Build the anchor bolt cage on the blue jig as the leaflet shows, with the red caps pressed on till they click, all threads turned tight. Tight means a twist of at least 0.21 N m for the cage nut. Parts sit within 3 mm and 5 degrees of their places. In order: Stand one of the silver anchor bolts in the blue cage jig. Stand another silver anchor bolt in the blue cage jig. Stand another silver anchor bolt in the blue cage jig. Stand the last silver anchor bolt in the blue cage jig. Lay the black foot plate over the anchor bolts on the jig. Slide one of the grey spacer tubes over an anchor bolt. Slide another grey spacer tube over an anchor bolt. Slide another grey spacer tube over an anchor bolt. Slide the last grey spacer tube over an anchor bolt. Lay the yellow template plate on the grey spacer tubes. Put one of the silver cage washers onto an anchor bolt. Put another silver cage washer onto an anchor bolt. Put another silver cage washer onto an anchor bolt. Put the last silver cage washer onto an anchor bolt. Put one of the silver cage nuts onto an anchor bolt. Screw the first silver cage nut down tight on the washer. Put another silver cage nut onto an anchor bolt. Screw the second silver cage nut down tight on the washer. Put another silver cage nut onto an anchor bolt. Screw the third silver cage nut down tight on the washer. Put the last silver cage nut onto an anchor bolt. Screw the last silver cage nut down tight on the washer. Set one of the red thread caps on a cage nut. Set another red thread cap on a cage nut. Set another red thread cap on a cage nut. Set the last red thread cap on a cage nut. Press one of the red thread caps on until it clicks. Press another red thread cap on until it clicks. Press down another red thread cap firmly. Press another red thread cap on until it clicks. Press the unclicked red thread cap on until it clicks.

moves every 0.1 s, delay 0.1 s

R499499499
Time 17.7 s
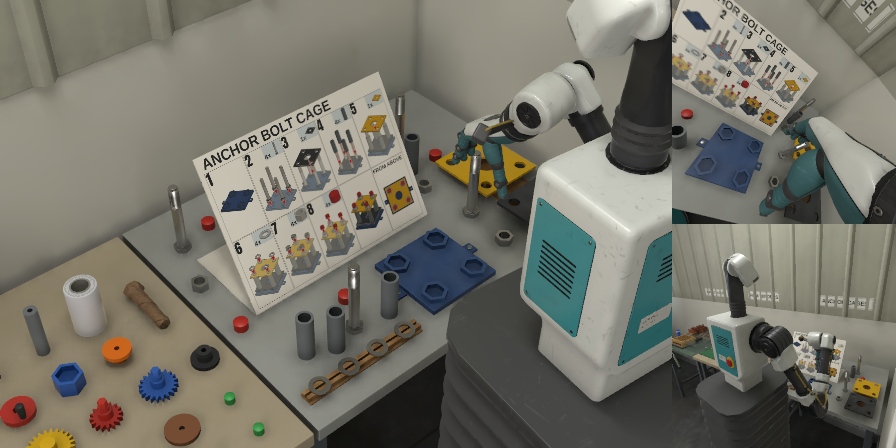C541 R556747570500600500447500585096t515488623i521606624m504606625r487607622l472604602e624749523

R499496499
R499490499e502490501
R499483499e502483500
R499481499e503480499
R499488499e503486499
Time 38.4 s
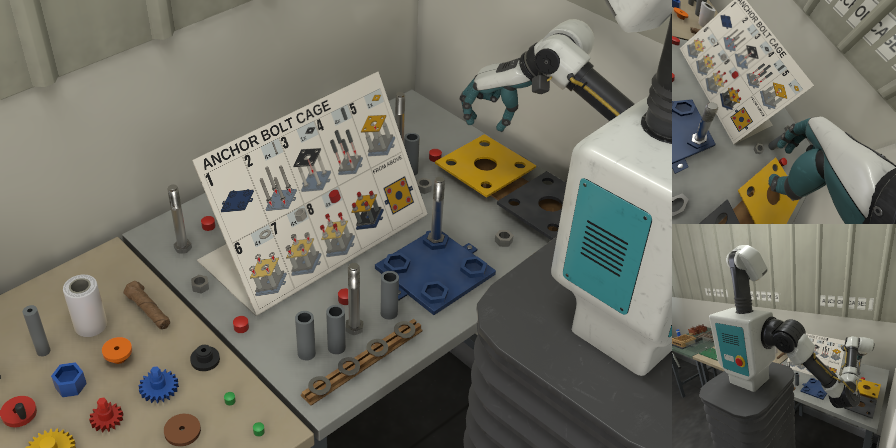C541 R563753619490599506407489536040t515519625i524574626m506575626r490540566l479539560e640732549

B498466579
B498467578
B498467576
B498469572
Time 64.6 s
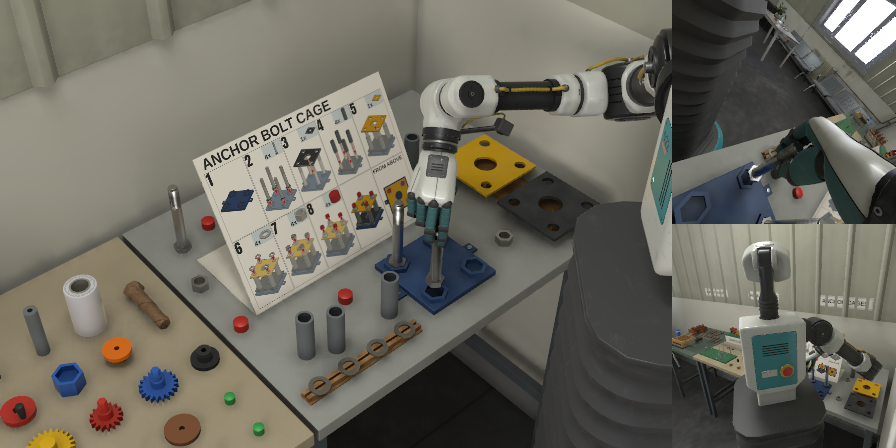C541 R538768556497599487482487403009t517538625i522566627m503560627r490540566l479539560e620725589

R500508499
hold
hold
hold
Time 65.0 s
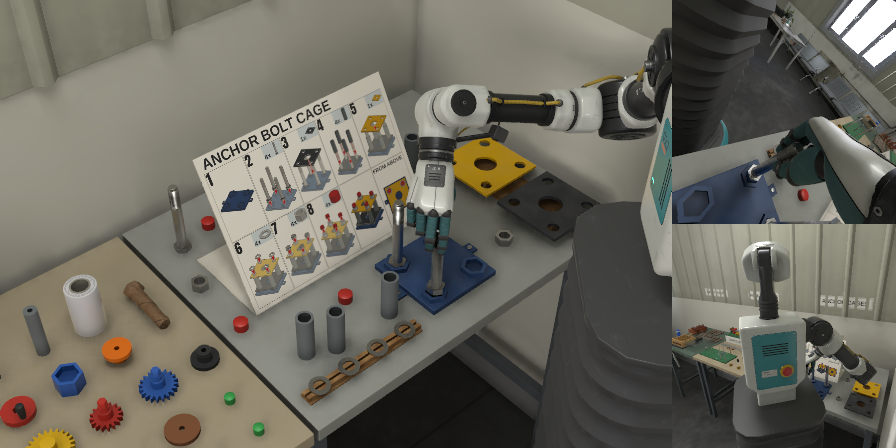C541 R538771556498599488484488402009t517538625i522566627m503560627r490540566l479539560e619727587

R500501499
R499504498499500500500
R500507498
R499506498
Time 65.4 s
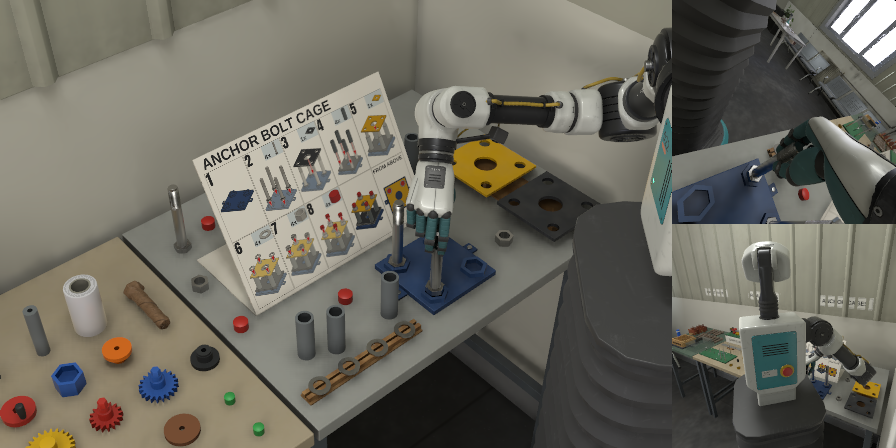C541 R538772556498599488484487402009t517538625i522566627m503560627r490540566l479539560e619728586

R500504499500498501500
R500501499500496501500
R500499499500496501500
R500499499
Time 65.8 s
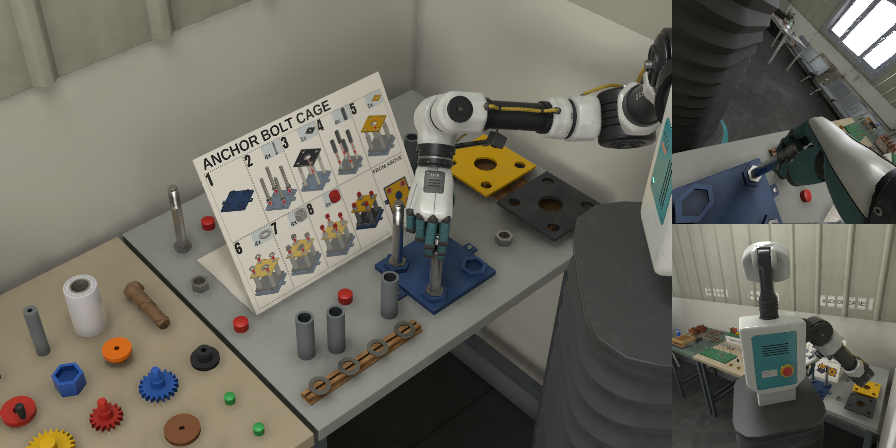C541 R538774556498599487487487402009t517539625i522566627m503560627r490540566l479539560e618730584

hold
hold
R500500499t497502499i499494498m501494497
Rt500499500i500499500m500499500
Rt500498500i500502500m500502500
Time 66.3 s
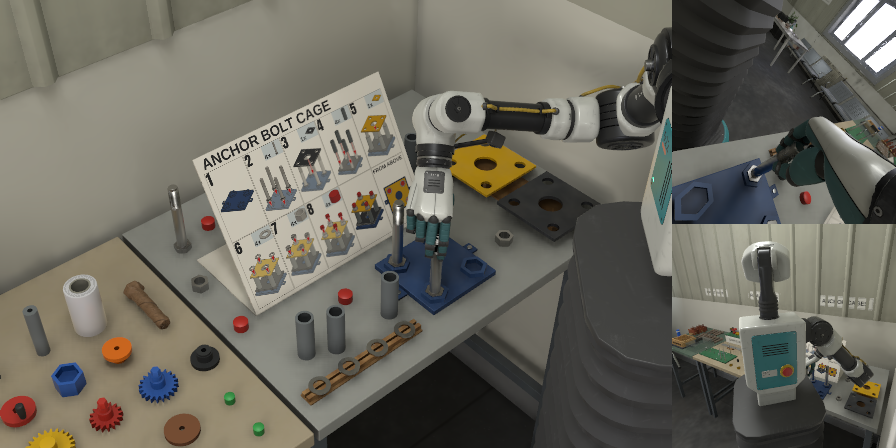C541 R538774556498599487488486402011t516537625i522566627m503559627r490540566l479539560e618730584

Rt501498500i500505500m499505500
Rt500489499i499509499m500510499
R500497499t499482499i500513498m502518498
R500490499t499486499i501505499m503511499
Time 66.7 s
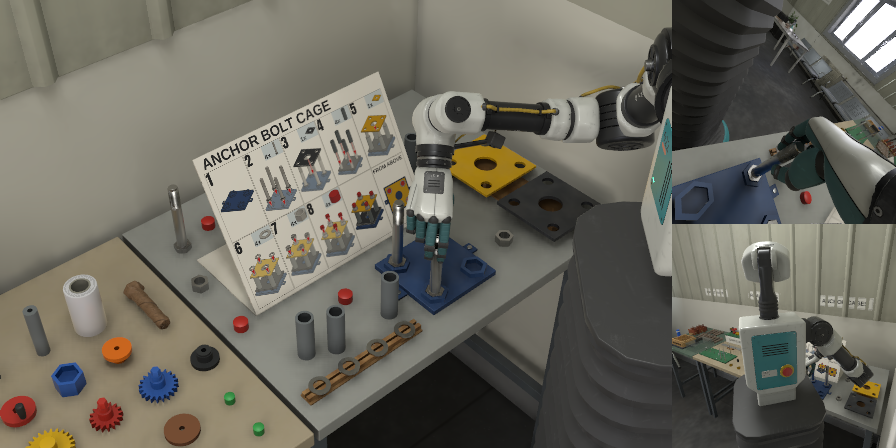C541 R538775556498599487488486402032t516526625i521575626m503571626r490540566l479539560e618730584

R500482499t499493500i502500500m503504500
R500475498i502497500
R500470498
R500463498
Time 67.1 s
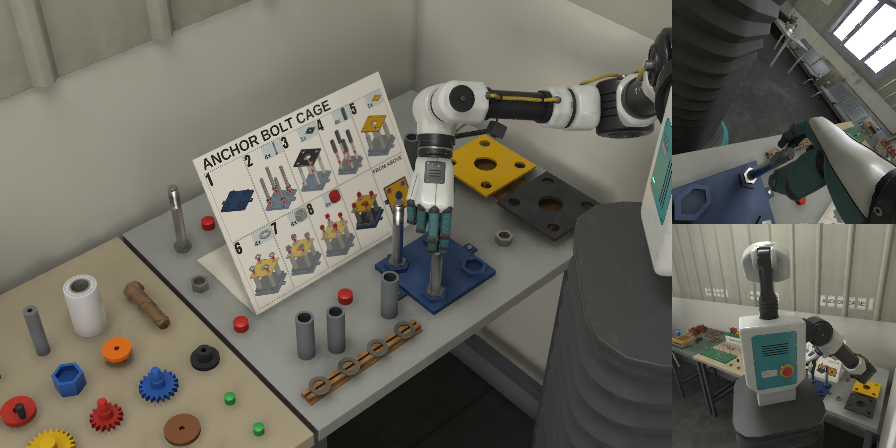C541 R538768556498599487488487402041t515519625i524575626m506575626r490540566l479539560e618727587

R500456499i500499500
R499451499
R499450499
R499454498
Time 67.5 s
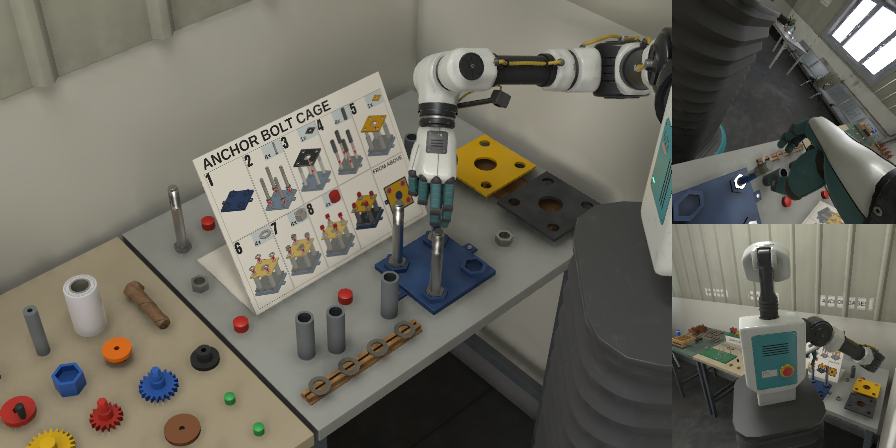C541 R538751556498599487488487402041t515519625i524574626m506575626r490540566l479539560e617714597

R500462498
R500471499
R500479499
R499488499
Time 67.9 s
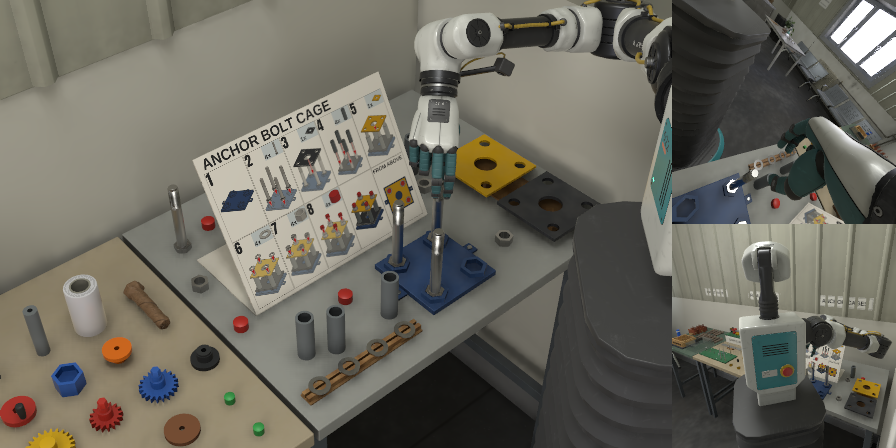C541 R538737556498599487488487402041t515519625i524574626m506575626r490540566l479539560e616697606

hold
R499498499
hold
hold
B501501500
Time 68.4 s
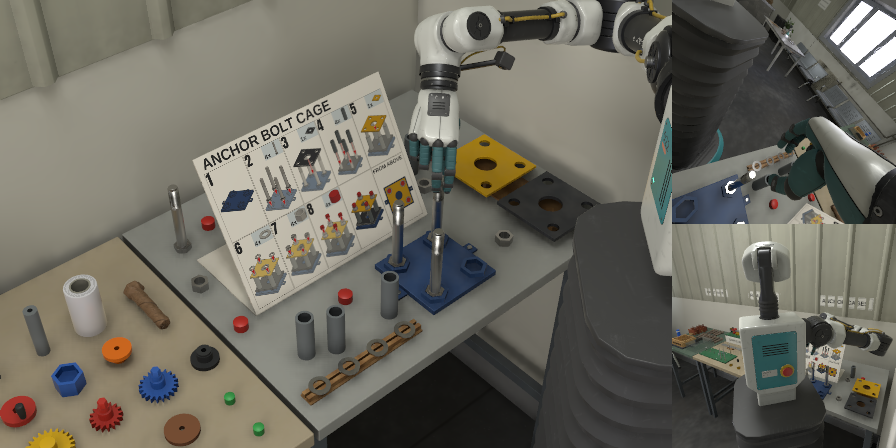C541 R538736556498599487488486402041t515519625i524574626m506575626r490540566l479539560e615696606

B505503501
B511507503
B518512505
B524516507
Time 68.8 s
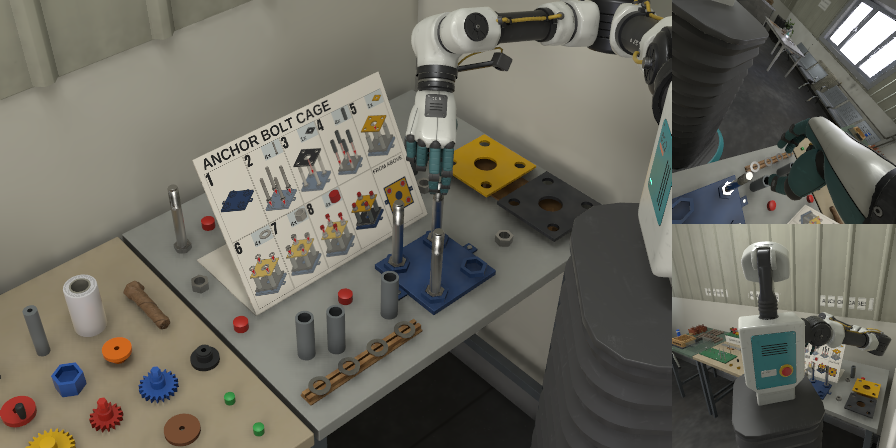C541 R535736553497599487489486402041t515519625i524574626m506575626r490540566l479539560e610696604

B529520508
B534523510
B538526511
B542529512
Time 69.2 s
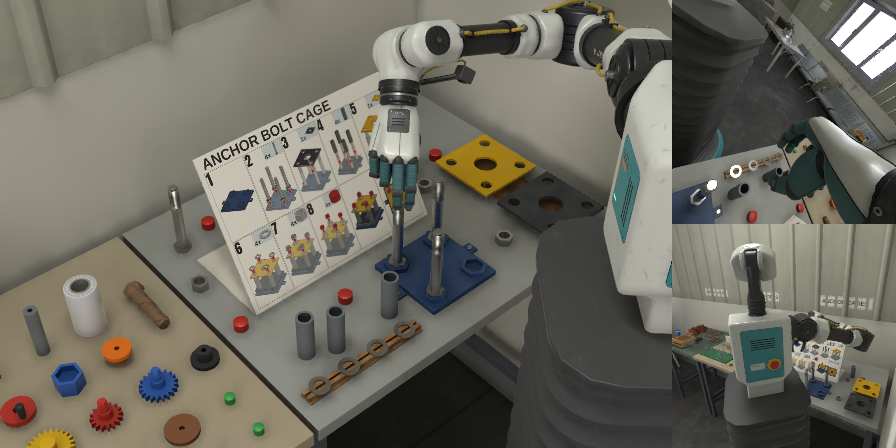C541 R517736542498599487491486401041t515519625i524574626m506575626r490540566l479539560e592696595

B546532513
B549533514
B551535515
B551536515
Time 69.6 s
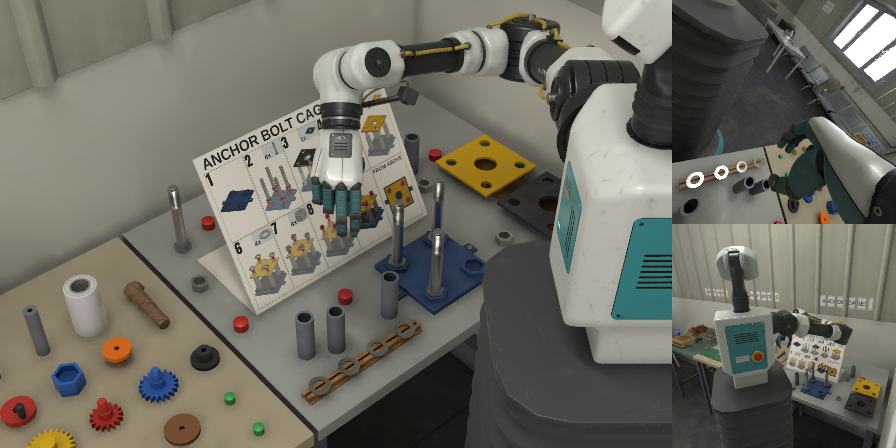C541 R493736526499599486495486401041t515519625i524574626m506575626r490540566l479539560e566696582

B553537515
R500499498 B553536515
B553536515
B551535515
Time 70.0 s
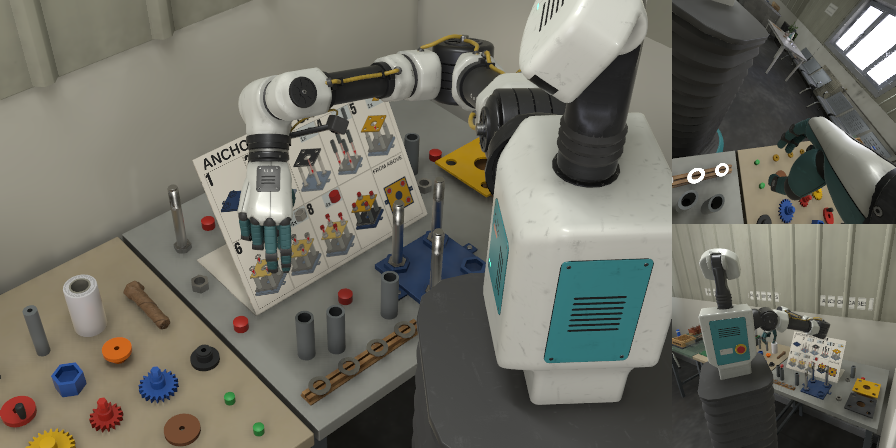C541 R468736507499599486500486401041t515519625i524574626m506575626r490540566l479539560e539696567

B550534514
B546531513
B542529512
B539527511
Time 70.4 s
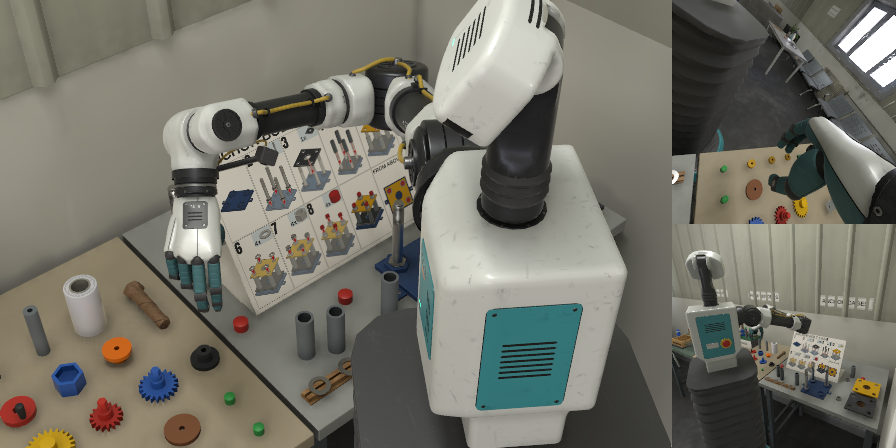C541 R448736491500599486503486401041t515519625i524574626m506575626r490540566l479539560e520696555

B534524510
B531521509
B525516507
B519513505
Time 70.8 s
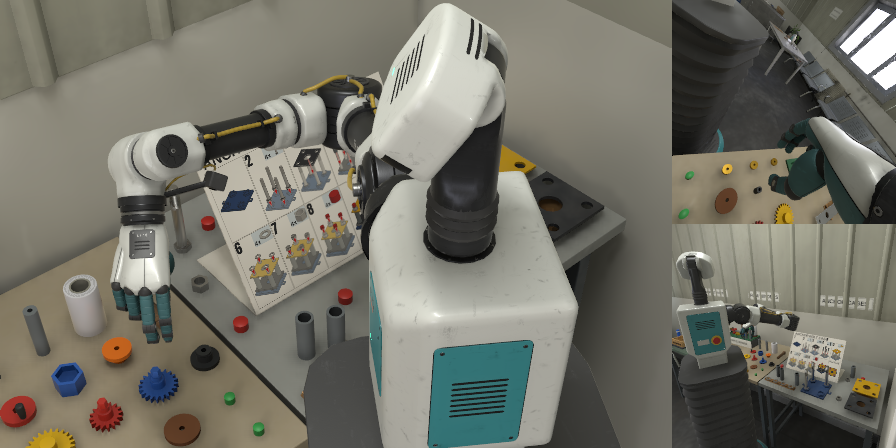C541 R433736478500599487506487401041t515519625i524574626m506575626r490540566l479539560e502695543

B512509504
B507505502
hold
hold
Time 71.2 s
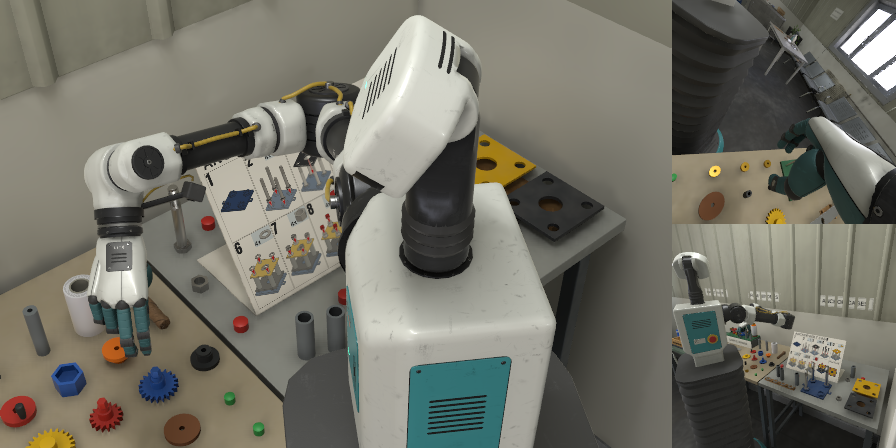C541 R428736473500599487507487401041t515519625i524574626m506575626r490540566l479539560e495695538

hold
hold
hold
hold
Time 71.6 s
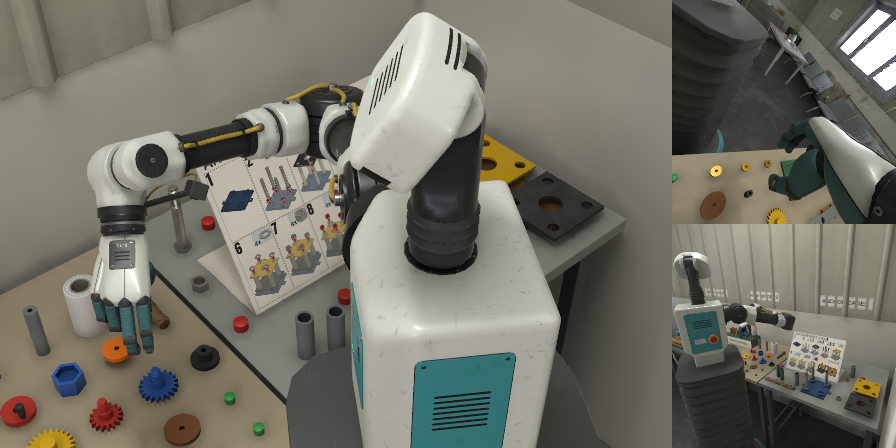C541 R429736474500599486507486401041t515519625i524574626m506575626r490540566l479539560e495696538

hold
hold
hold
R494496502500504500500
R487493504500508500500
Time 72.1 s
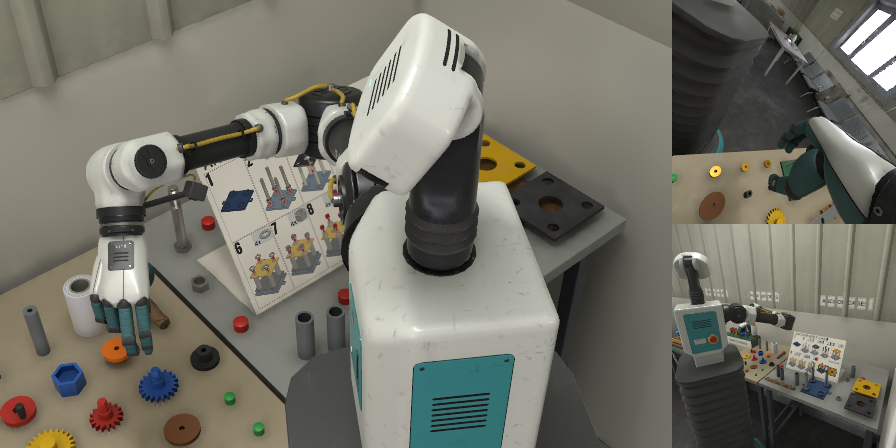C541 R429736473500599486507486401041t515519625i524574626m506575626r490540566l479539560e495696538

R478489507501513500500
R472487509501516500500
R467485511500519500500
R465484512500520500500
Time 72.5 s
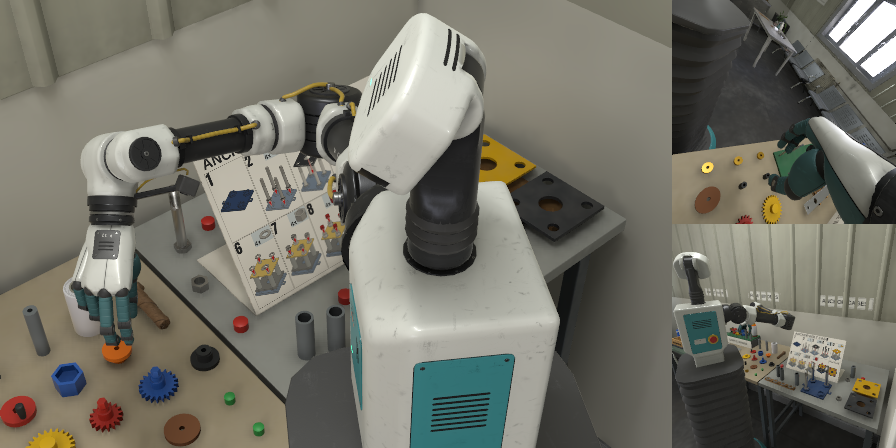C541 R420732477498599487489487401041t515519625i524574626m506575626r490540566l479539560e493696537

R464483513500521500500
R464482513501521500500
R464482513501522500500
R464483512501522500500
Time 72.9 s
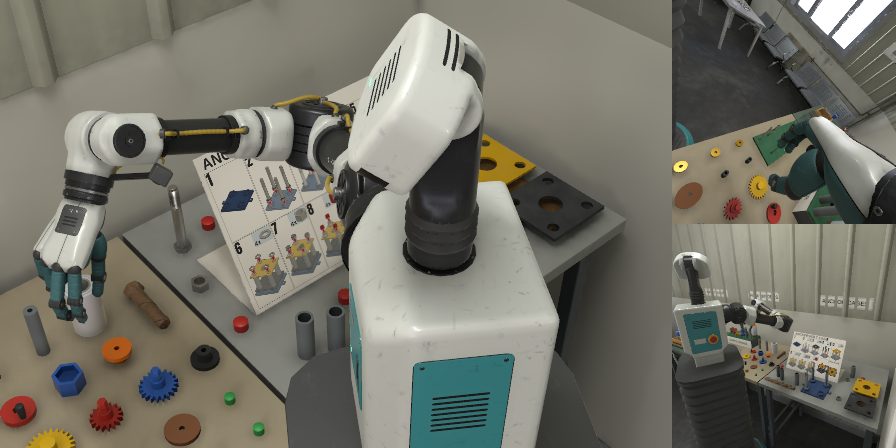C541 R406726483495599488462487408041t515519625i524574626m506575626r490540566l479539560e487703533

R464483512501522501500
R464483512501522501500
R465483513501521500500
R465483513501521500500
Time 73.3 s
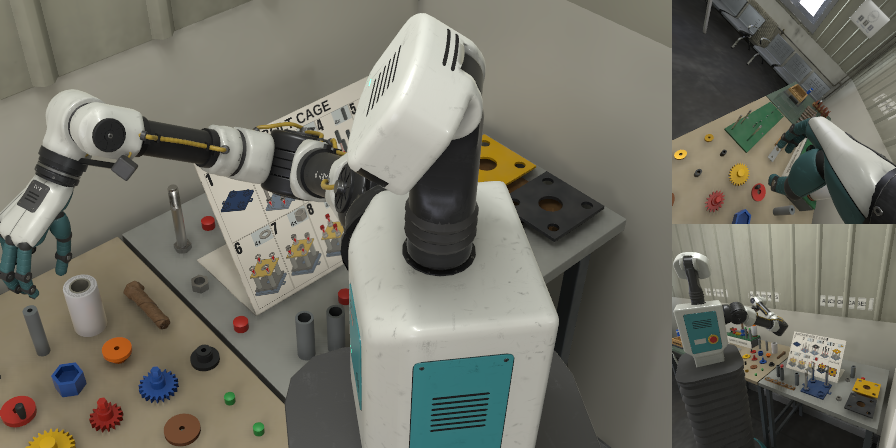C541 R392720488492599491437488423041t515519625i524574626m506575626r490540566l479539560e478711524

R465483513501521500500
R466484514501522500500
R469486518501522500500
R473489523501521501500
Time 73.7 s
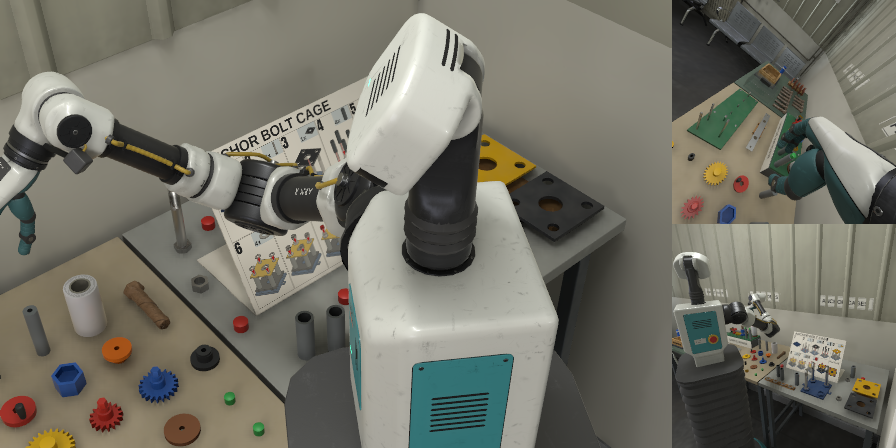C541 R378714494491599493418488444041t515519625i524574626m506575626r490540566l479539560e465714513

R481495529501521501500
R490501534501521501500
R501508535501522500500
R510512534501522500500
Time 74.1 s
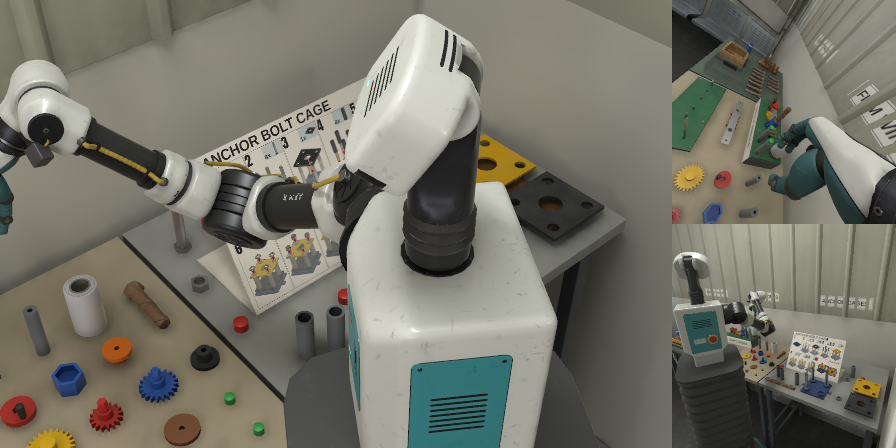C541 R371713504489599496407488466041t515519625i524574626m506575626r490540566l479539560e463714512

R515514531501522500500
R517514530501521500500
R518515528501521500500
R518515528500521500500
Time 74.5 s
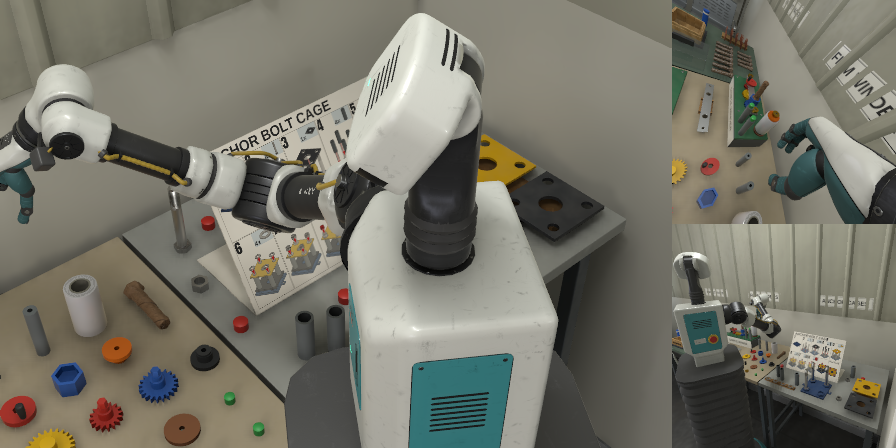C541 R375719517489599500401489494041t515519625i524574626m506575626r490540566l479539560e474714520

R518516528500521500500
R518515528500522500500
R517515528500522500500
R517515527500521500500
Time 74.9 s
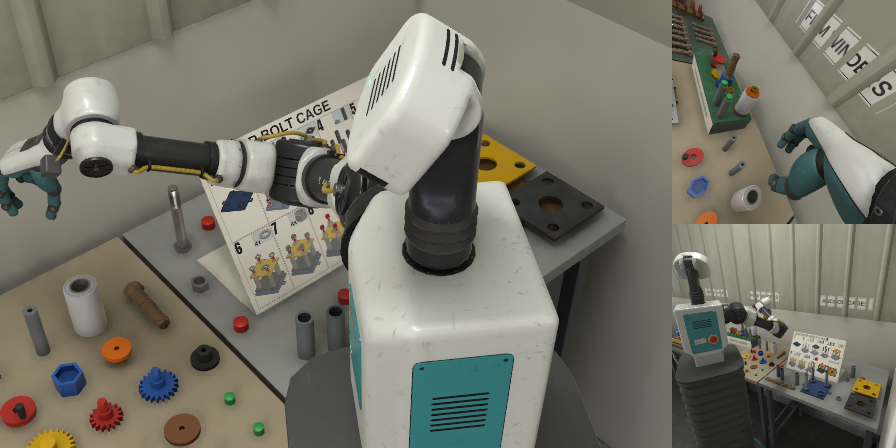C541 R383726530489599503404489526041t515519625i524574626m506575626r490540566l479539560e488709530

R517515527500521499500
R517515527500521499500
R516515527500522500500
R516515528501522500500
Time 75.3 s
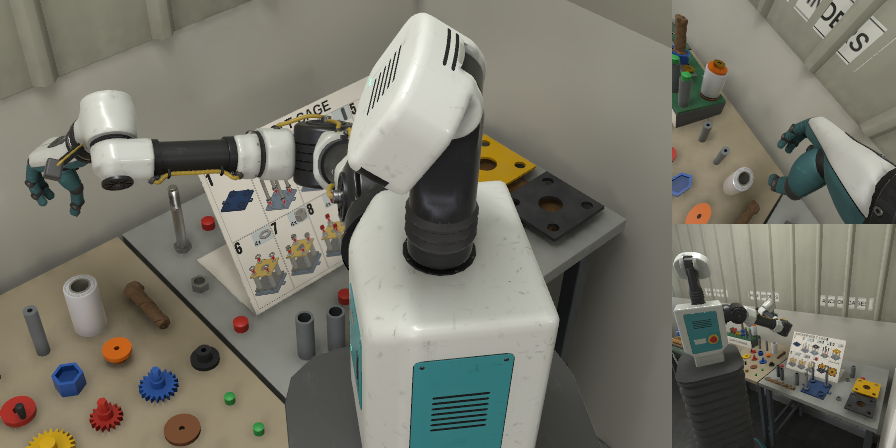C541 R388732540491599505414490549041t515519625i524574626m506575626r490540566l479539560e493706533

R516515527500522500500
R517515527500521499500
R517515527500521500500
R517515527500522500500
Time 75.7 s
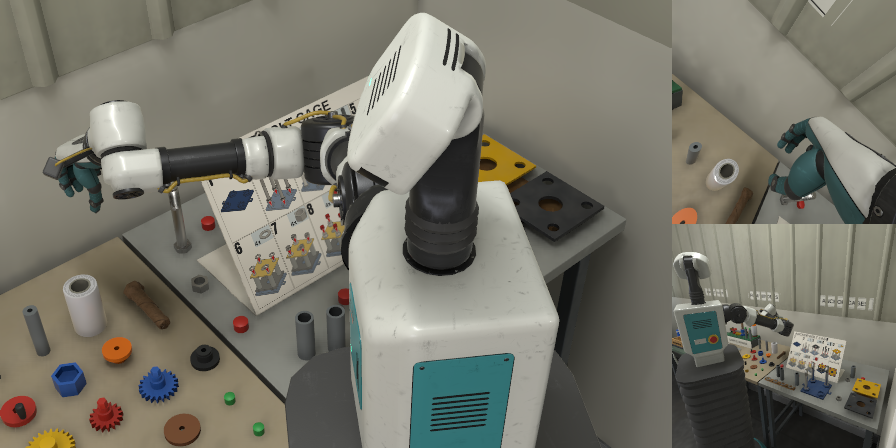C541 R394738551493599507431490572041t515519625i524574626m506575626r490540566l479539560e496705534

R516515527500522500500
R516515527500522499500
R516514527500521499500
R516515526500521500500
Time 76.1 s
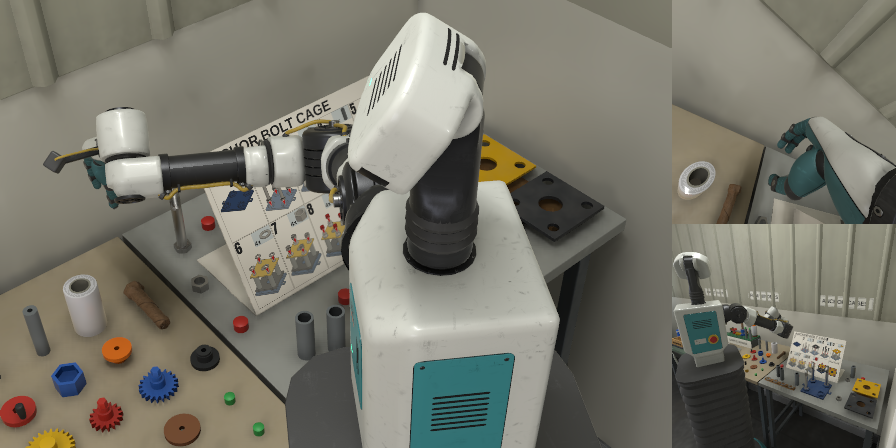C541 R401745563496600508458491590041t515519625i524574626m506575626r490540566l479539560e495710531

R516514526501522500500
R517515526501522500500
R516514526500522500500
R516514526500521500500
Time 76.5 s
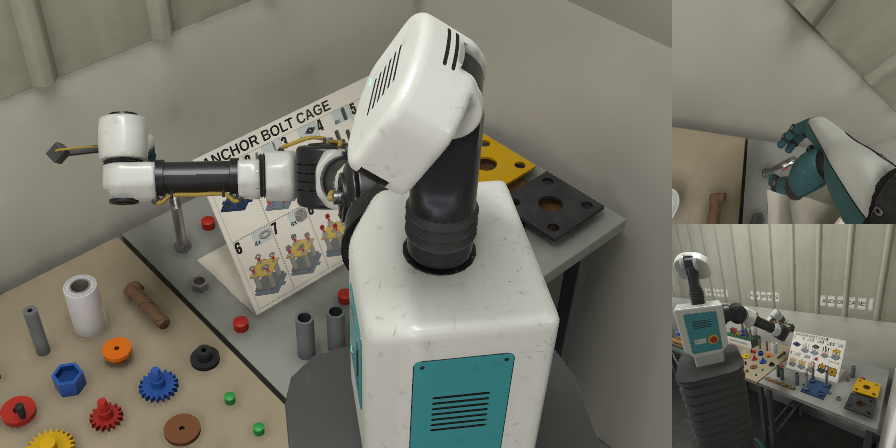C541 R407751573498600509482491598041t515519625i524574626m506575626r490540566l479539560e493714528

R516514526500521500500
R515512525501520500500
R510507516501513500500
hold
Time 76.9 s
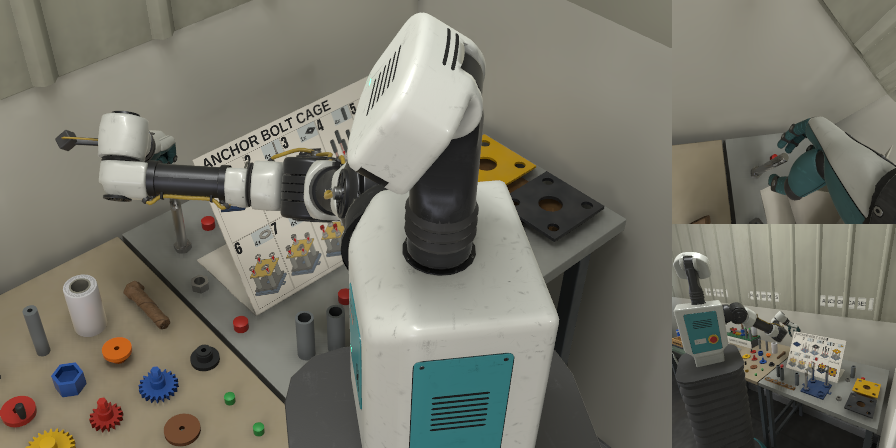C541 R413757584501600509513491599041t515519625i524574626m506575626r490540566l479539560e485717524

R501499499500501500500
hold
R501498499
hold
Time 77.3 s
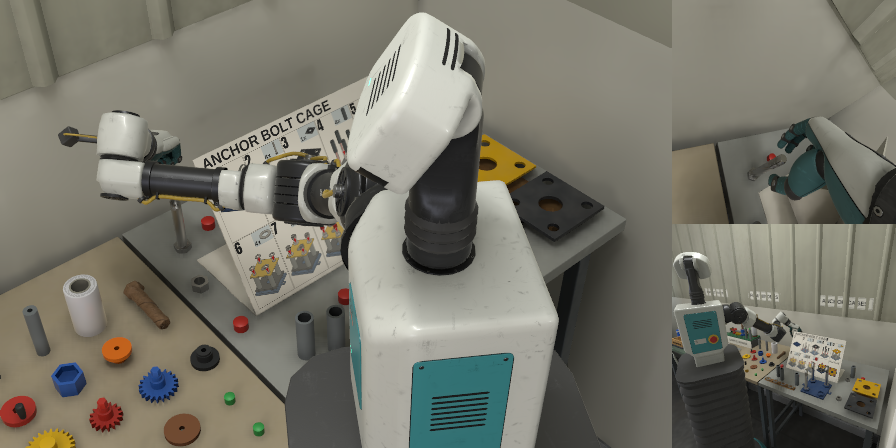C541 R414758585501600509515491598041t515519625i524574626m506575626r490540566l479539560e485717523

hold
hold
R502497499
hold
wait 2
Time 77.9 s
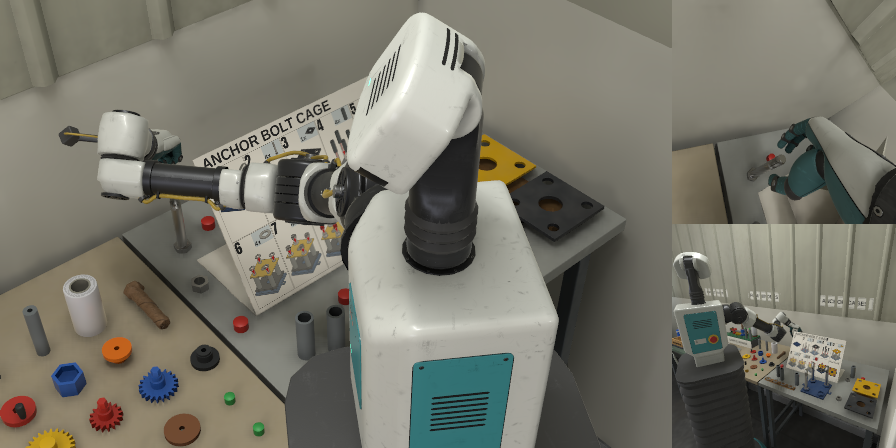C541 R414758585501600509515491598041t515519625i524574626m506575626r490540566l479539560e485717524

R505503507500506500500
R509507514500511500500
R510508515500512500500
R507505510500509500500
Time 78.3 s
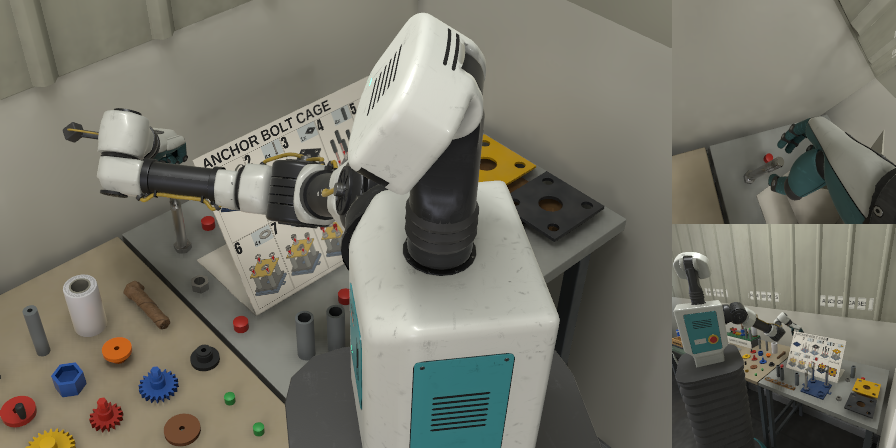C541 R416760589502600508524491597041t515519625i524574626m506575626r490540566l479539560e483717522

R504502504
R502499501501503500500
hold
hold
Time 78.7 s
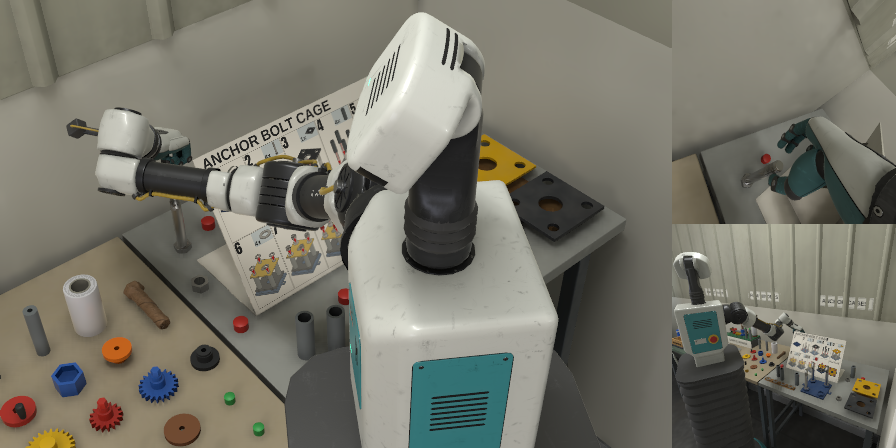C541 R417761591503600509530491595041t515519625i524574626m506575626r490540566l479539560e479717521

hold
R506504499
R510511499500501500500
R509519499
R505524498
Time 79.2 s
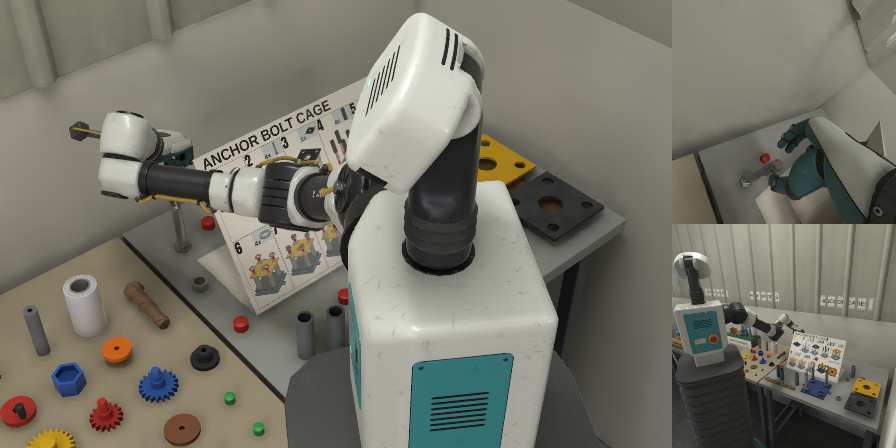C541 R419764591503600509531491595041t515519625i524574626m506575626r490540566l479539560e481718521

R502526498
R501524498
R500519499
R500513498
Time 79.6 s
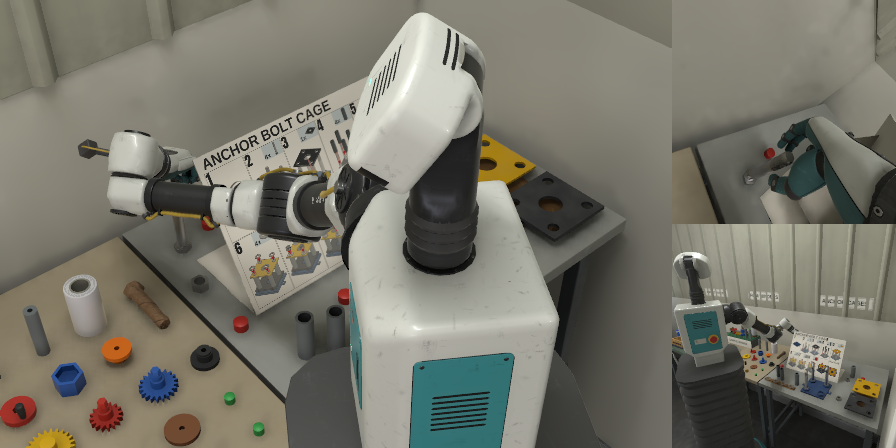C541 R420773591503600508531491595041t515519625i524574626m506575626r490540566l479539560e479720518

R501505499
hold
R501498499
hold
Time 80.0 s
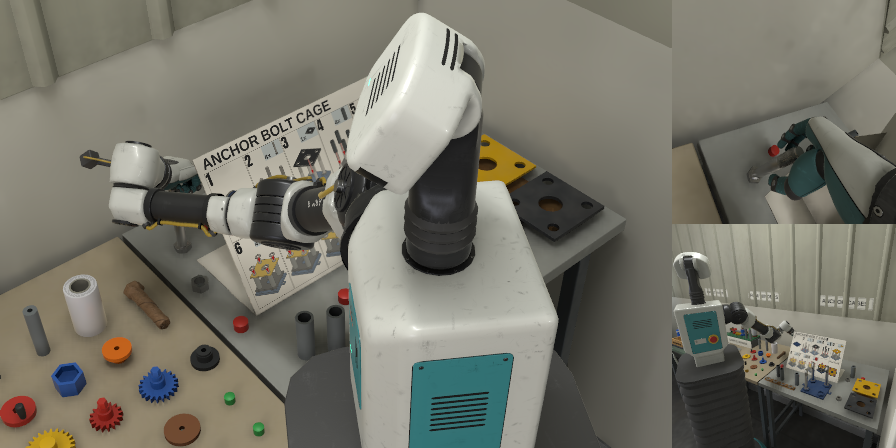C541 R419777591503600509531491595041t515519625i524574626m506575626r490540566l479539560e477721516

hold
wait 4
R502497498
hold
hold
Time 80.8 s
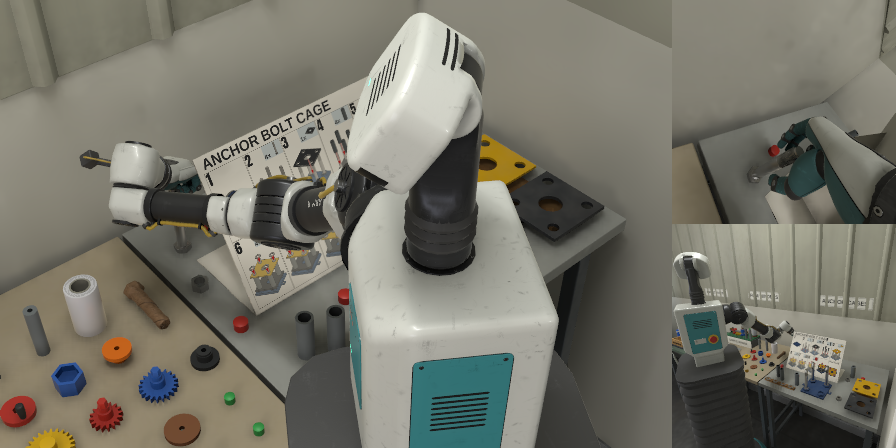C541 R420777591503600509531491595041t515519625i524574626m506575626r490540566l479539560e477721516

hold
Rt501508500i497493500m498494500
Rt502521500i498491501m498491502
Rt501520499i498491500m498490501
Ri499491499m500489499
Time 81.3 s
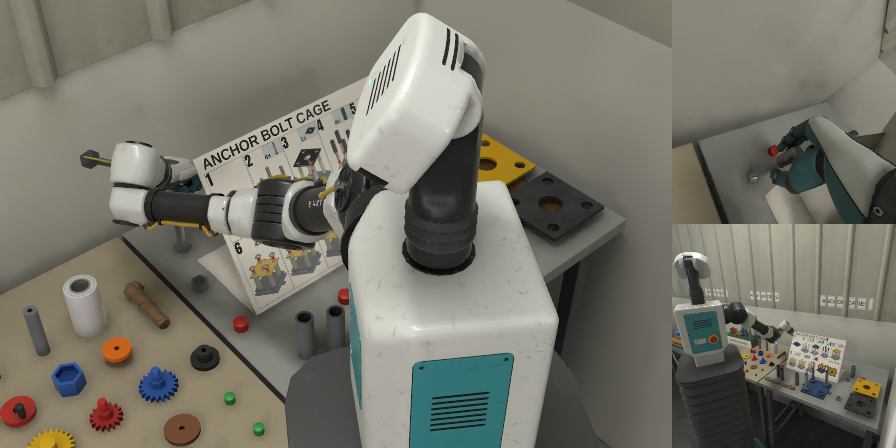C541 R420777591503600509531491595021t517532625i522567627m504568627r490540566l479539560e478721516

Rt500511498i500493499m500490498
Rt501515496i500490498m501488497
Rt501521493m501486496
Rt500523491m501487495
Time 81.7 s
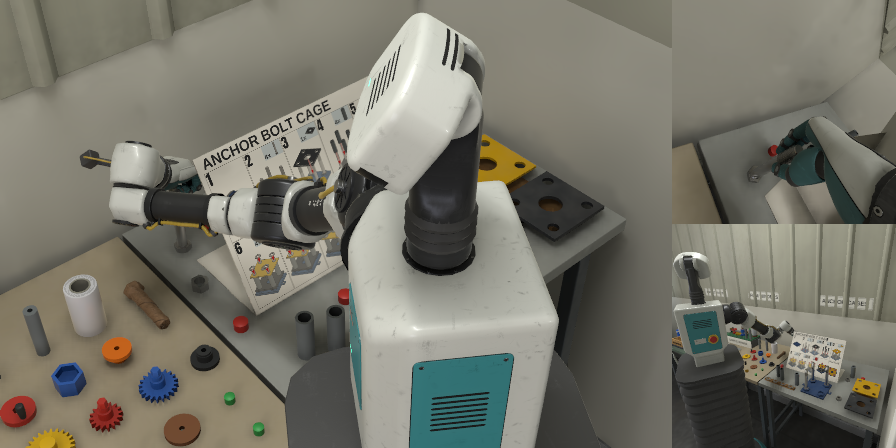C541 R420777591503600509531491595011t517536626i522563626m504562627r490540566l479539560e478721516

Rt499524491
Rt497525490
Rt496525489
hold
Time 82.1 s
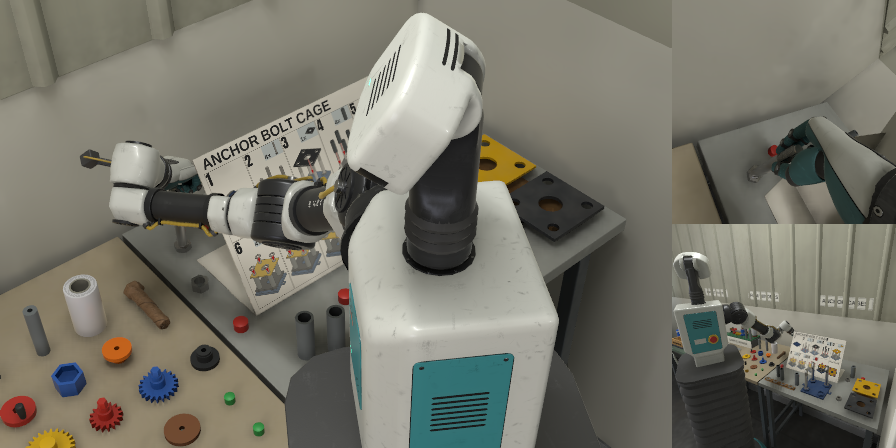C541 R420777591503600509531491595010t517537625i522564627m504562628r490540566l479539560e478721516

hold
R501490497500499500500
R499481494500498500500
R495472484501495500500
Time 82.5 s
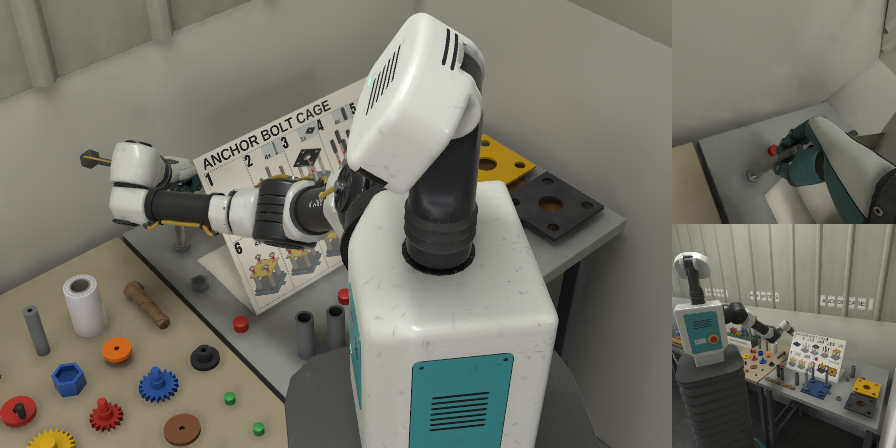C541 R419775590503600509530491595010t516538625i522564627m503563628r490540566l479539560e480721517

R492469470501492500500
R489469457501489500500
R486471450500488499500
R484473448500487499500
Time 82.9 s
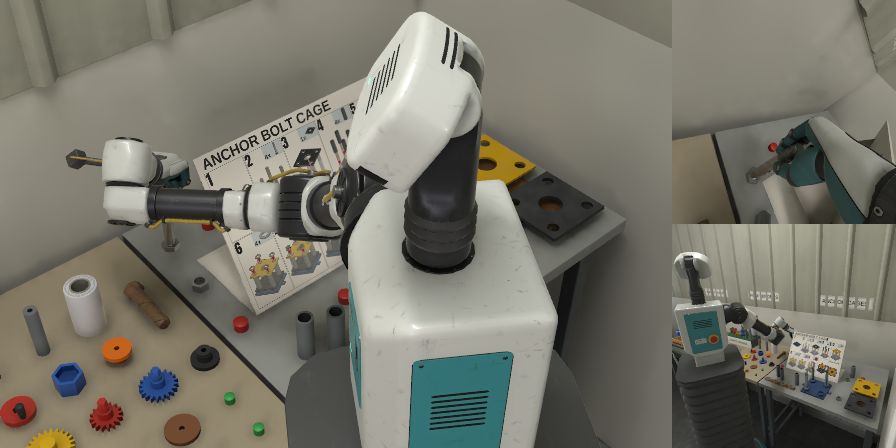C541 R415765576502599510518490598010t516538625i522564627m503563628r490540566l479539560e488722520

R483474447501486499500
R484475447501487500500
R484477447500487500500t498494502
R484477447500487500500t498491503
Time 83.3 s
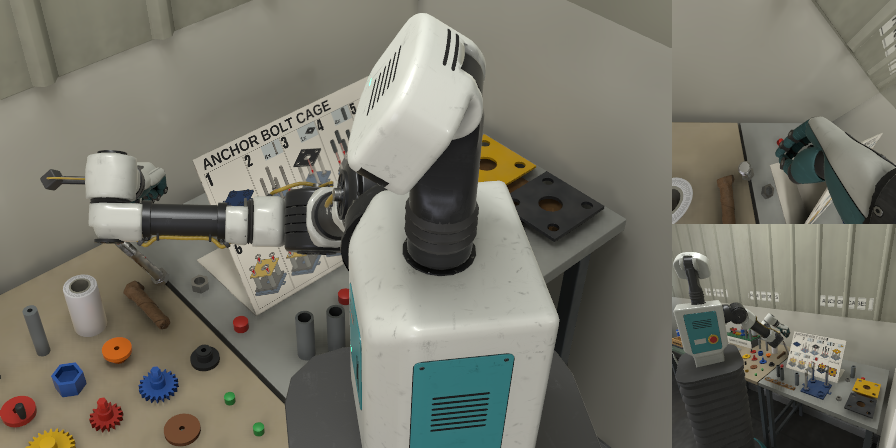C541 R410756559501599512502488599000t513551620i521558625m504556625r490540566l479539560e488726517

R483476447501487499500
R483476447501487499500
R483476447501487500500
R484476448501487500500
